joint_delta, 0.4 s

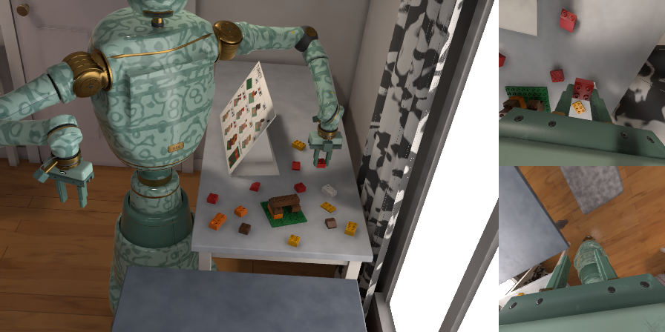R joints -9 77 22 133 133 -131 -41, 303 -399 310, 0 0 -100, -81 -59 0, 45. L joints 69 82 -98 101 97 -68 9, 346 484 114, -1 0 -100, 52 85 0, 31. Torso joints 376. Base. Camera 1406 -745 1265, -61 52 -60, 60 80 7

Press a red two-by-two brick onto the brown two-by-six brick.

R500500499498500500499500 L501491502517490489543490 B500500500
